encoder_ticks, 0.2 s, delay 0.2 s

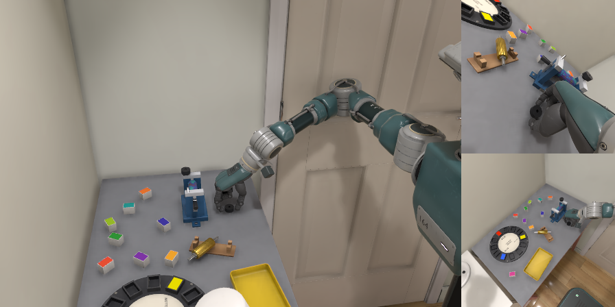R joints 89 86 -101 117 60 -49 42, 487 -341 875, 0 0 -100, 100 2 0, 18, tips 15 24 124, 15 70 125, 7 44 64, -10 41 57, -22 41 52. Torso joints 638. Base. Camera 618 596 1610, -12 -85 -50, -99 14 1
3062,3025,897,3382,2731,1488,2526,18,15,24,124,15,70,125,7,44,64,-10,41,57,-22,41,52,638,0,0,2048

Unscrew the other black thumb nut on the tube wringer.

3102,3030,951,3413,2753,1381,2571,27,15,18,124,15,76,125,6,43,74,-10,40,64,-21,40,58,638,0,0,2048
